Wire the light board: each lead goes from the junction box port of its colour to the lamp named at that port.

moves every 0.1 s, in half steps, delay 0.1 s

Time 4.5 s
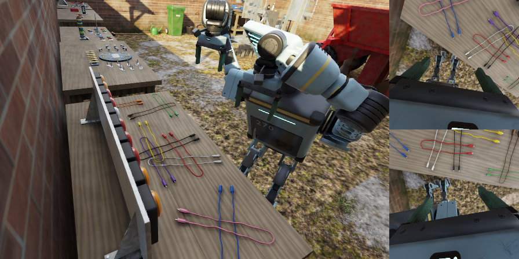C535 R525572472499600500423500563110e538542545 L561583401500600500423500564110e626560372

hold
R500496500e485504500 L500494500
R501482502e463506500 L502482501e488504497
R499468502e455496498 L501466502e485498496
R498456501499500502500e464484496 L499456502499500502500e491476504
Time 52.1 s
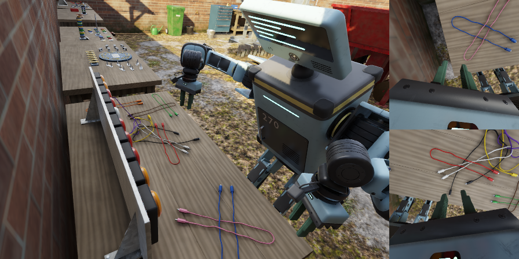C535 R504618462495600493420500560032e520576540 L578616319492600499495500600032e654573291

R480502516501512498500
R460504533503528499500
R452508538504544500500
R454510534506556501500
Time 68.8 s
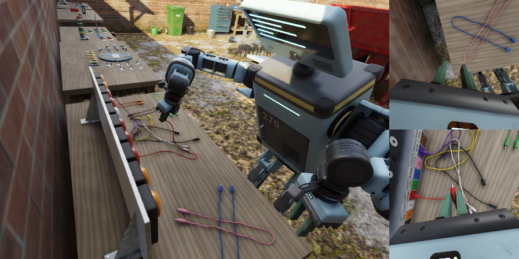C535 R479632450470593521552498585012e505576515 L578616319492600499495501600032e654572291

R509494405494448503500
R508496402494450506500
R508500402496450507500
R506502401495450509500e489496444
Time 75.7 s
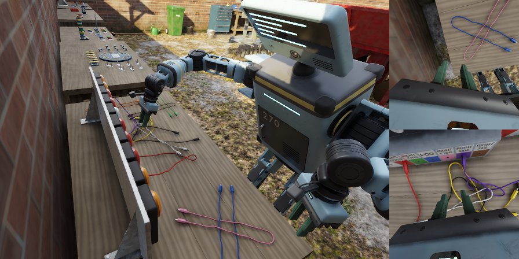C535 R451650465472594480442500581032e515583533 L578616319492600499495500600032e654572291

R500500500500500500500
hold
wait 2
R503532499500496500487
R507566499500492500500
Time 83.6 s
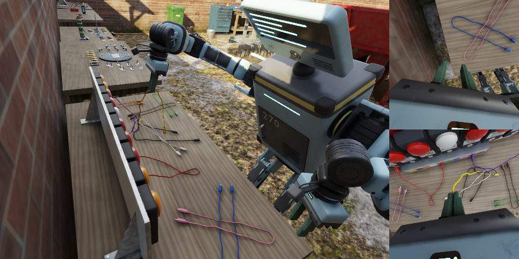C535 R468592446481598490453500588003e509562518 L578616319492600499495500600032e654572291

R522456468
R522456468
R521456470499500502500
R521458470e503468474
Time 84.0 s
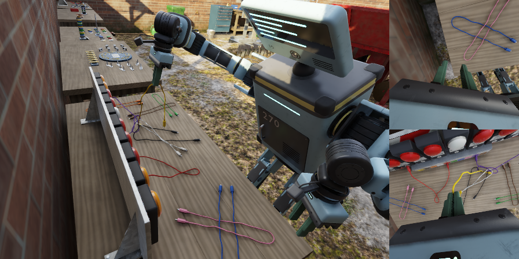C535 R472583439480598490453500588003e508557512 L578616319492600499495500600032e654572291

R523456469
R523456469
R521456470499500502500
R519458469
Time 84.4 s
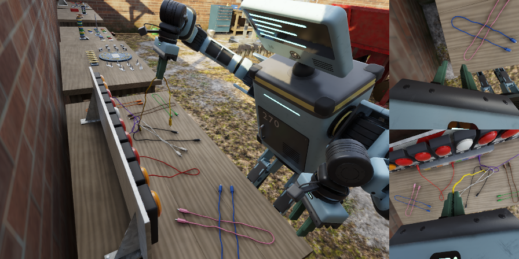C535 R477573432480597489453500588003e508550506 L578616319492600499495500600032e654572291

R521458470
R521458470
R519464474499500502500
R510480485
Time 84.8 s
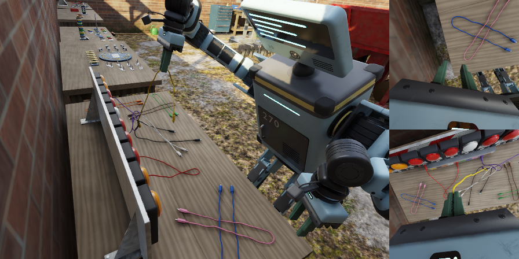C535 R481564425479597489453500588003e509545499 L578616319492600499495500600032e654572291

R503492495
R500500500
hold
hold
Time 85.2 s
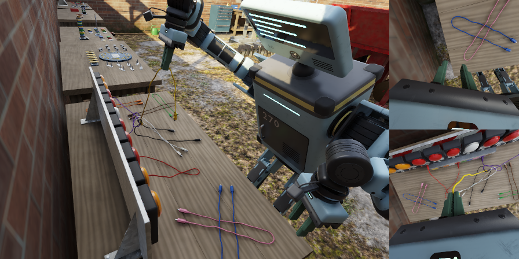C535 R482562424479597489453500588003e509543497 L578616319492600499495500600032e654572291

hold
hold
hold
hold
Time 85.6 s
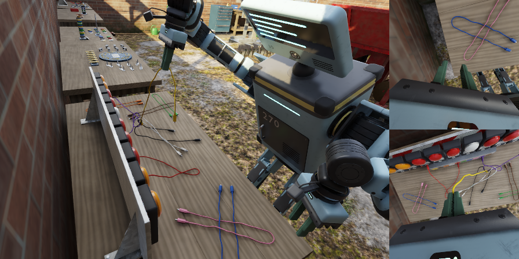C535 R482562424479597489453500588003e509543497 L578616319492600499495500600032e654572291

hold
hold
hold
hold
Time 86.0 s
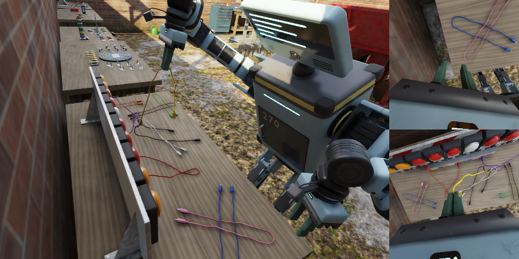C535 R482562424479597489453500588003e509543497 L578616319492600499495500600032e654572291

hold
hold
hold
hold
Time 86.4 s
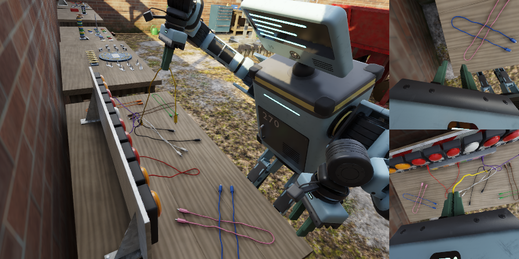C535 R482562424479597489453500588003e509543497 L578616319492600499495500600032e654572291

hold
hold
hold
hold
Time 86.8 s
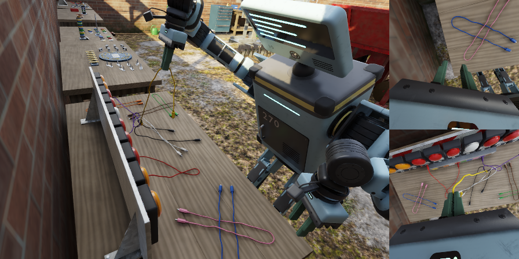C535 R482562424479597489453500588003e509543497 L578616319492600499495500600032e654572291

hold
hold
hold
hold
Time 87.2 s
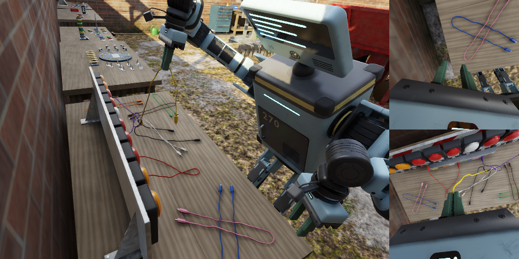C535 R482562424479597489453500588003e509543497 L578616319492600499495500600032e654572291

hold
hold
hold
hold
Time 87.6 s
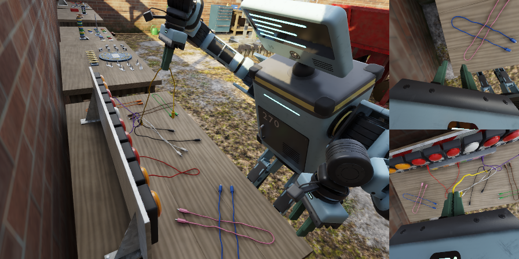C535 R482562424479597489453500588003e509543497 L578616319492600499495500600032e654572291

hold
hold
hold
hold
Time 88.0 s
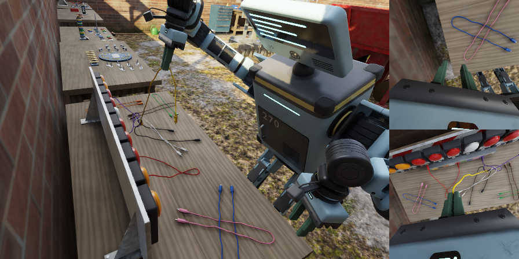C535 R482562424479597489453500588003e509543497 L578616319492600499495500600032e654572291

R504484493499500502500
R508470486497500505500
R510464482496500507500
R509466484496500507500
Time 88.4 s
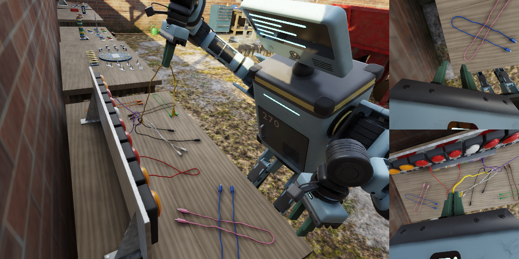C535 R483558422476596487453500588003e510541495 L578616319492600499495500600032e654572291

R509466484496500507500
R509466484496500507500
R509466484496500507500
R510466485496500507500
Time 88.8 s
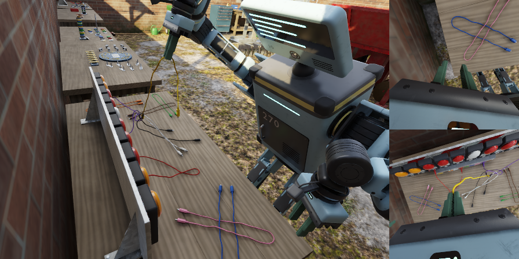C535 R485550419471594485453500588003e512538492 L578616319492600499495500600032e654572291

R510468485497500505500e514476487
R508470486497500505500
R505482491
hold
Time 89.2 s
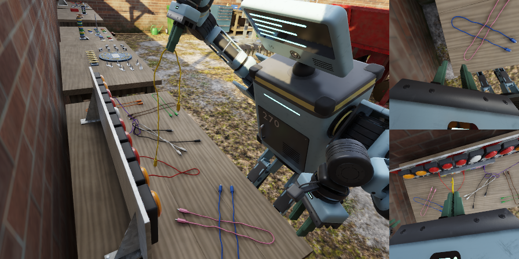C535 R487543416467593482453500588003e515533489 L578616319492600499495500600032e654572291

hold
R500500500
hold
hold
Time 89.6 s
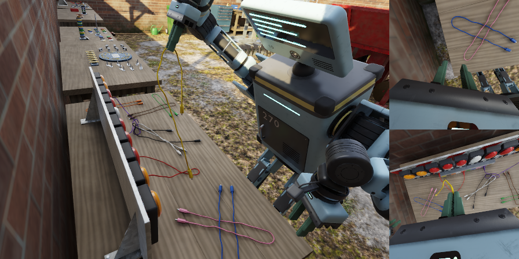C535 R487543415467593482453500588003e515533489 L578616319492600499495500600032e654572291

hold
hold
hold
hold
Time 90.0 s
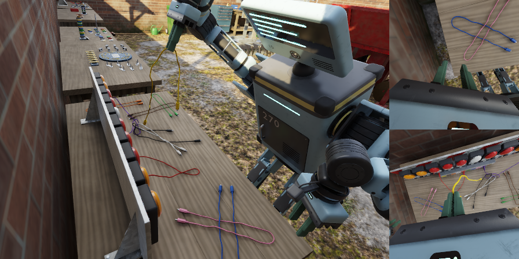C535 R487543415467593482453500588003e515533489 L578616319492600499495500600032e654572291

hold
hold
hold
hold
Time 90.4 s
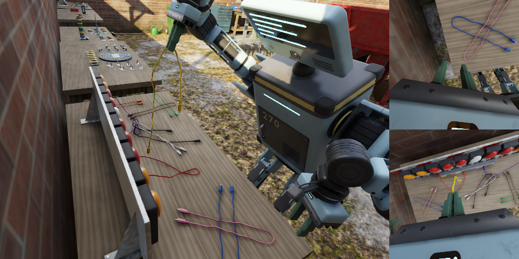C535 R487543415467593482453500588003e515533489 L578616319492600499495500600032e654572291

hold
hold
hold
hold
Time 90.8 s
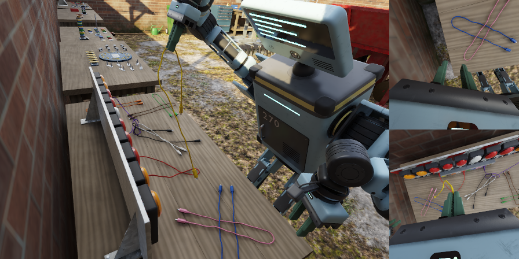C535 R487543415467593482453500588003e515533489 L578616319492600499495500600032e654572291

hold
hold
hold
hold
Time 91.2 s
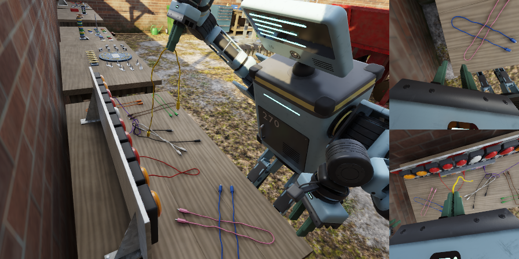C535 R487543415467593482453500588003e515533489 L578616319492600499495500600032e654572291

hold
hold
hold
hold
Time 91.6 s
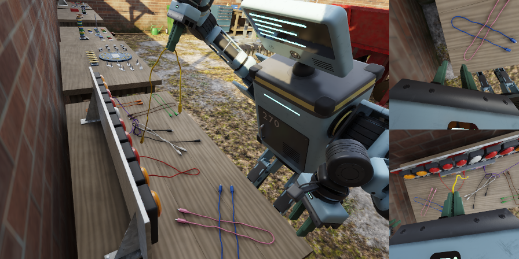C535 R487543415467593482453500588003e515533489 L578616319492600499495500600032e654572291

hold
hold
hold
hold
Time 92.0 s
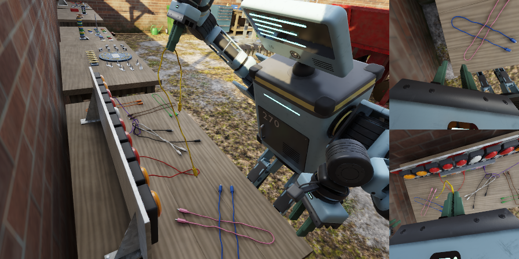C535 R487543415467593482453500588003e515533489 L578616319492600499495500600032e654572291

hold
hold
hold
hold
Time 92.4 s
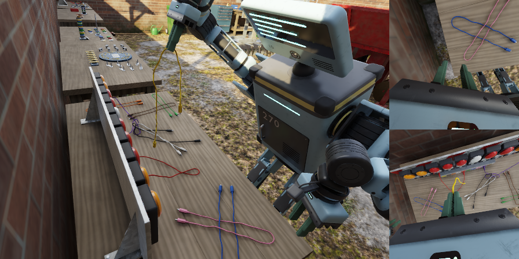C535 R487543415467593482453500588003e515533489 L578616319492600499495500600032e654572291

hold
hold
hold
hold
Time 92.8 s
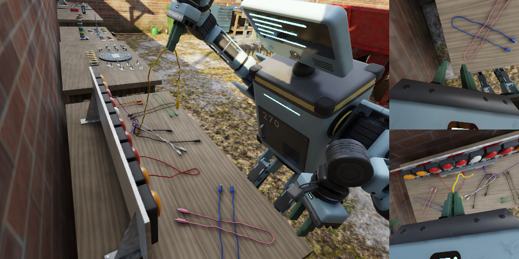C535 R487543415467593482453500588003e515533489 L578616319492600499495500600032e654572291

hold
hold
hold
hold
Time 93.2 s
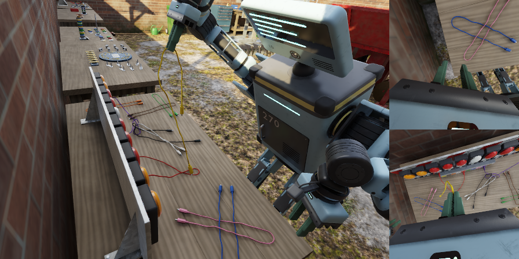C535 R487543415467593482453500588003e515533489 L578616319492600499495500600032e654572291

hold
hold
hold
hold
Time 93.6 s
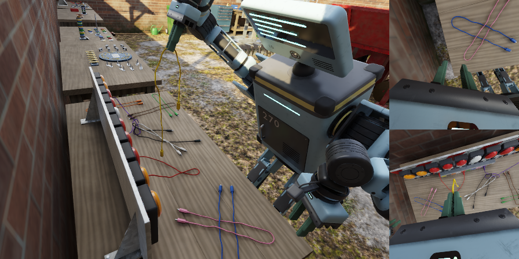C535 R487543415467593482453500588003e515533489 L578616319492600499495500600032e654572291

hold
hold
hold
hold
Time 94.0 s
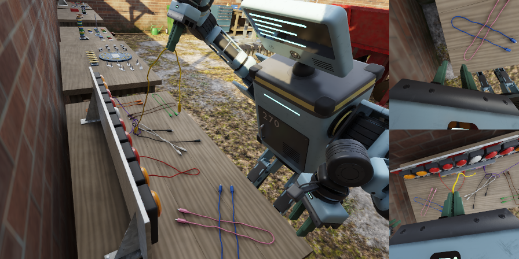C535 R487543415467593482453500588003e515533489 L578616319492600499495500600032e654572291

hold
hold
hold
hold
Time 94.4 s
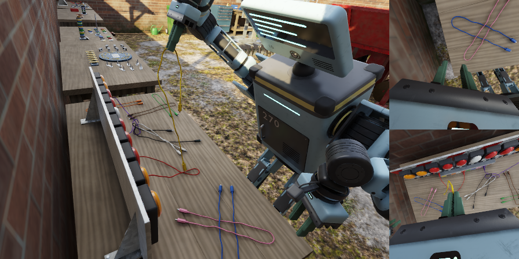C535 R487543415467593482453500588003e515533489 L578616319492600499495500600032e654572291

hold
hold
hold
hold
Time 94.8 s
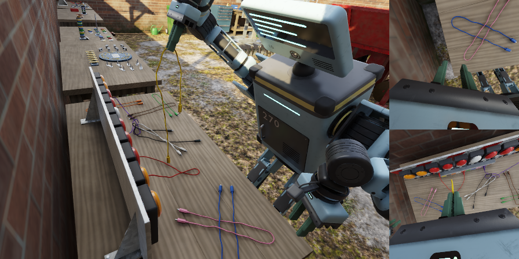C535 R487543415467593482453500588003e515533489 L578616319492600499495500600032e654572291

hold
hold
R505500473
R512500448
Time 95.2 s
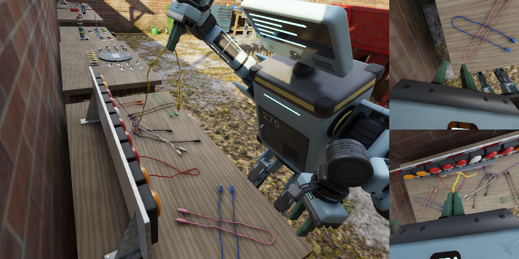C535 R487543415467593482453500588003e515533489 L578616319492600499495500600032e654572291

R518502428503500499500
R521504423501500498500
R526506423501500498500
R529506425502500496500
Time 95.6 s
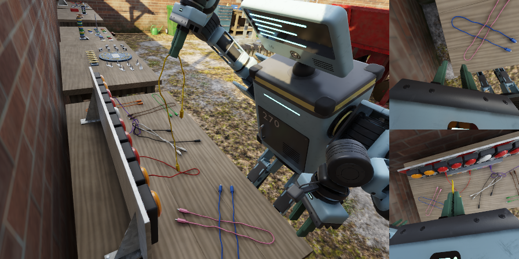C535 R491544399468593484453500588003e517531476 L578616319492600499495500600032e654572291

R531516430
R533532438502500496500
R531550451
R527562462500500496500
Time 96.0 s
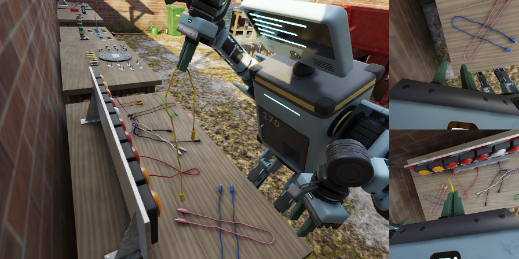C535 R498549384471594485453499588003e520531461 L578616319492600499495500600032e654572291

R530568478501500494500e488520493
R536570492505500491500
R543564509505500491500
R548560521505500491500
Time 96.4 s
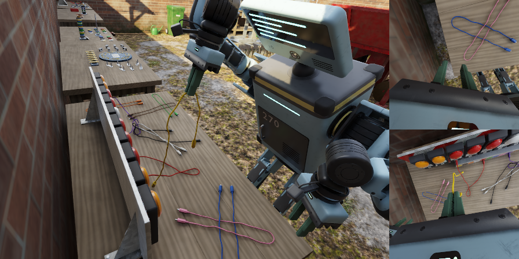C535 R506564380475596487453500589003e517536459 L578616319492600499495500600032e654572291

R549554531506500489500
R550554534506500489500
R550554534506500489500
R548556533506500489500
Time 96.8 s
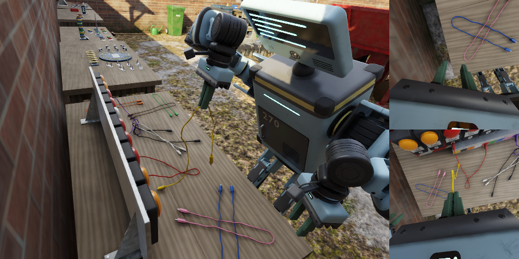C535 R517577387482598491453500589003e513540464 L578616319492600499495500600032e654572291

R549554531506500489500e487516516
R551554532506500489500e489514517
R552554530505500491500
R551552532505500491500
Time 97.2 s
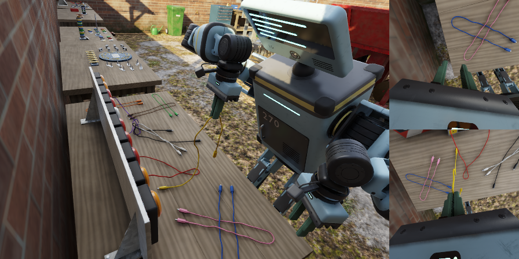C535 R529589394490599495453500588003e510544468 L578616319492600499495500600032e654572291

R551552532506500489500
R550554534506500489500
R544558535505500491500
R537560536505500491500e487526511
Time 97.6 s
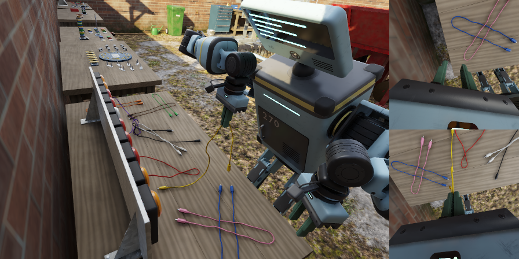C535 R540601401497600499453500588003e507549469 L578616319492600499495500600032e654572291

R525564538505500491500e486528517
R511564542504500493500e482536529
R497564548502500492500e482542542
R488562551504500493500e483538548
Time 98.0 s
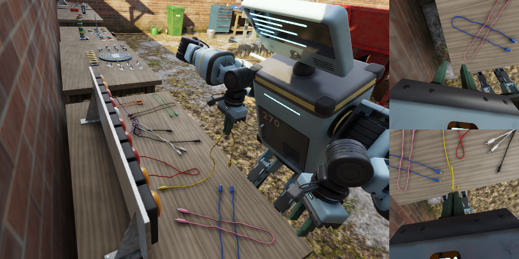C535 R545616410503600502453500589003e504556473 L578617319492600499495500600032e654572291

R484560550504500493500
R481562551
R481562551501500498500
R480562549
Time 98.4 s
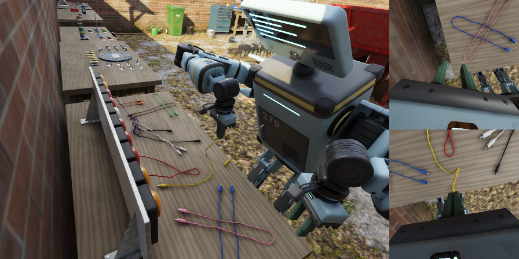C535 R541629422507600504453500589003e501566485 L578616319492600499495500600032e654572291

R479562548
R478560549e504532555
R478560549e507528558
R476560548
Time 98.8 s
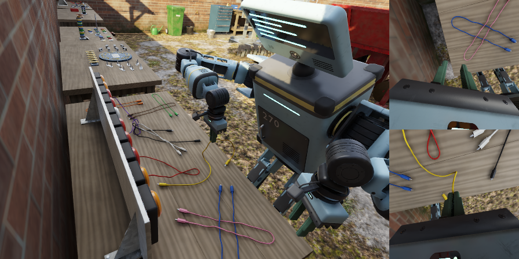C535 R537643433507600504453500588003e500574497 L578616319492600499495500600032e654572291

R475562546
R476564544501500498500
R479566539
R481568535
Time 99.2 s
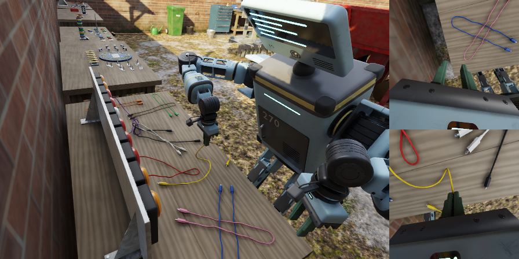C535 R532657443508600504453500588003e503582510 L578616319492600499495500600032e654572291

R485562528
R489550521e506516515
R494528511
hold
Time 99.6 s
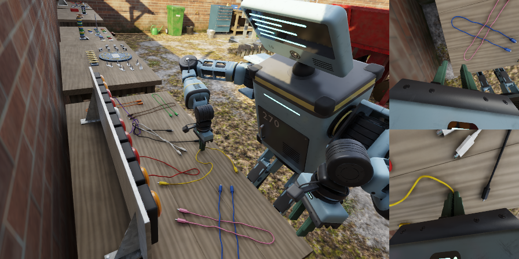C535 R529670449508600504453500588003e505588515 L578617319492600499495500600032e654572291

hold
hold
hold
hold
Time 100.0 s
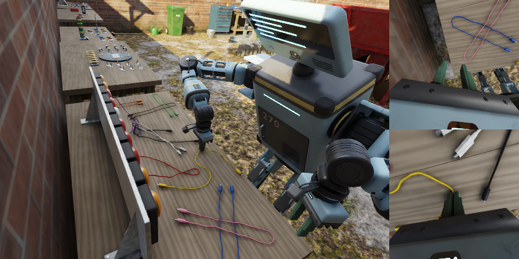C535 R529670449508600504453500588003e505588515 L578616319492600499495500600032e654572291

hold
hold
R500500500500500500529
hold
hold
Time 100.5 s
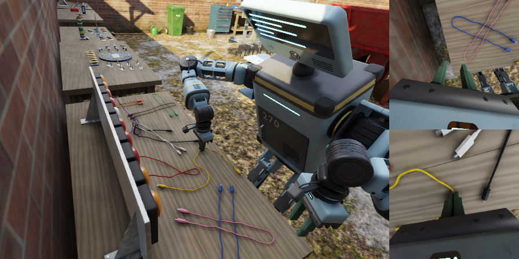C535 R529670449508600504453500588007e505588515 L578616319492600499495500600032e654572291

hold
hold
hold
R497490496
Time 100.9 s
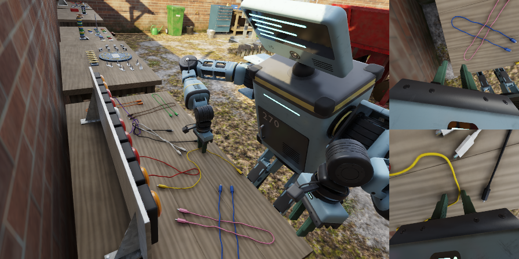C535 R529670449508600504453500588032e505588515 L578616319492600499495500600032e654572291

R490464485
R481436472501502503500
R475418459501504503500
R467410448500508504500
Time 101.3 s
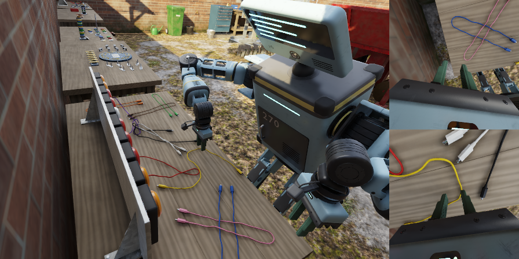C535 R526662446507600504454500589032e504585514 L578616319492600499495500600032e654572291

R460410440500514509500e487448452
R457416433501518512500e488446439
R453426427501520514500
R450440420500524516500
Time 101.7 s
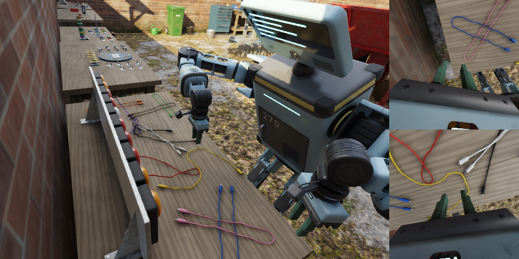C535 R518643433501600504463497593032e502574504 L578616319492600499495501600032e654572291

R446452414497530519500
R443466412496532520500
R440482409495534522500e502480412
R440496409494534524500
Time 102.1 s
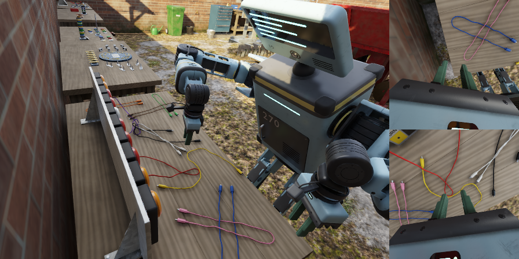C535 R505632414489599504485494599032e500567486 L578616319492600499495501600032e654572291

R443510412492530523500
R448522420492526519500
R457530433495518513500
R468530453495510509500
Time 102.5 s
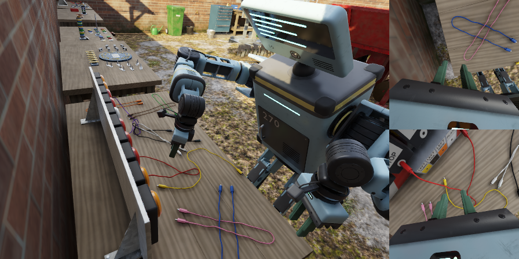C535 R493633395475597504509498600032e502567467 L578616319492600499495501600032e654572291

R483518477
hold
R499502502
hold
